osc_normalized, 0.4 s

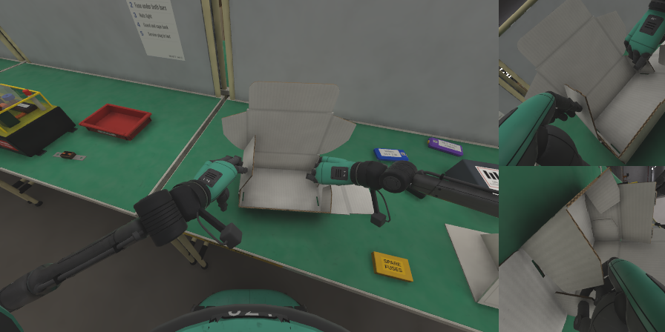R 472 -221 44, 63 -5 -78, 8 100 0, 0, tips 16 40 105, 19 54 106, 7 45 62, -10 43 56, -22 42 51. L 375 41 124, 32 -15 -93, -83 42 -36, 95, tips 15 8 124, 21 -102 125, 4 -102 125, -12 -102 122, -28 -101 104. Base. Head 0 46. Camera 116 1 529, 63 0 -77, 0 -100 0

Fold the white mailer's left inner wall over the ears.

[0.000, 0.000, 0.000, 0.000, 0.000, 0.000, 1.00, 0.000, 0.000, 0.000, 0.000, 0.000, 0.000, 0.000, 0.000, 0.000, 0.000, 0.000, 0.000, 0.000, 0.000, 0.000, -0.006, -0.129, -0.131, -0.080, -0.227, 0.349, -0.97, 0.000, 0.000, 0.000, 0.007, 0.000, 0.000, 0.000, 0.000, 0.000, 0.000, 0.000, 0.000, 0.000, 0.000, 0.000, 0.000, 0.000, 0.000, 0.000, 0.000]
